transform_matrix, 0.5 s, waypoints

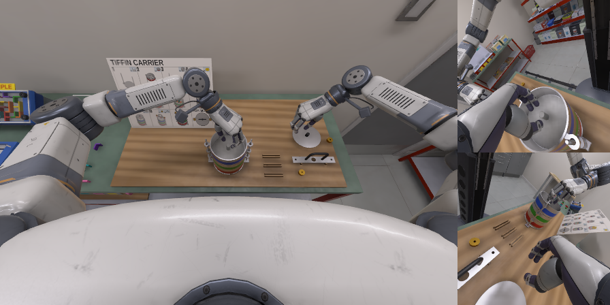R 488 -299 133, 0 1 -100, -21 98 1, 30, tips 15 25 124, 24 70 125, 7 69 125, -10 40 66, -21 39 59. L 399 1 177, -3 -3 -100, 49 87 -4, 27, tips 15 -26 124, 24 -69 125, 6 -67 125, -10 -41 59, -22 -41 53. Base. Head 0 63. Camera 113 0 649, 45 0 -89, 0 -100 0
right matrix: -0.977 -0.213 0.000 0.488 -0.213 0.977 0.006 -0.299 -0.001 0.006 -1.000 0.133; gripper: 0.030; thumb: 0.015 0.025 0.124; index: 0.024 0.070 0.125; middle: 0.007 0.069 0.125; ring: -0.010 0.040 0.066; little: -0.021 0.039 0.059
left matrix: -0.869 0.494 -0.027 0.399 0.495 0.868 -0.025 0.001 0.011 -0.036 -0.999 0.177; gripper: 0.027; thumb: 0.015 -0.026 0.124; index: 0.024 -0.069 0.125; middle: 0.006 -0.067 0.125; ring: -0.010 -0.041 0.059; little: -0.022 -0.041 0.053
base: 0.000 0.000 0.000
head: 0.001 1.101

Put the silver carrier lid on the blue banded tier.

right matrix: -0.969 -0.247 -0.001 0.510 -0.247 0.969 0.001 -0.345 0.000 0.001 -1.000 0.113
left matrix: -0.961 0.276 -0.022 0.415 0.277 0.961 -0.018 0.065 0.016 -0.024 -1.000 0.218; gripper: 0.029; thumb: 0.015 -0.025 0.124; index: 0.023 -0.068 0.125; middle: 0.006 -0.069 0.125; ring: -0.010 -0.041 0.064; little: -0.021 -0.040 0.058
